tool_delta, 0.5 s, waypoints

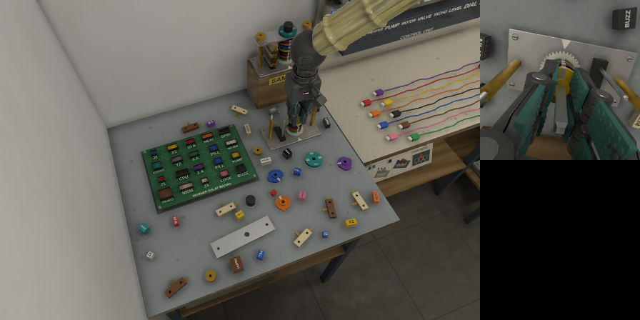R 151 781 652, 0 100 0, -97 0 -25, 15. Base. Camera 1679, -1 84 54, 100 2 0

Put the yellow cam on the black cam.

R499500504500500500511 B500500500
